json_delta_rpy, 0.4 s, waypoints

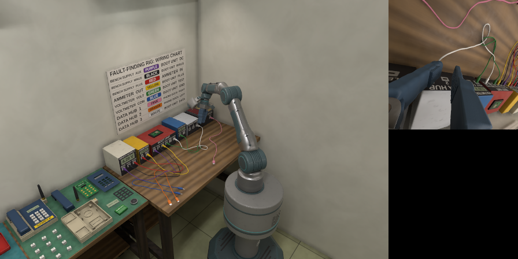R 596 -235 106, -4 40 -92, -8 91 40, 24. Base. Camera -512 1146 1087, 56 -66 -51, -77 -64 -1

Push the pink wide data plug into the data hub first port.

{"arm": {"position": {"x": -88.8, "y": 63.8, "z": 20.3}, "rotation": {"roll": -1.0, "pitch": -0.2, "yaw": 35.0}, "grip": 0.36}, "base": {"forward": 0.2, "left": -0.5, "turn_left": 0.0}}
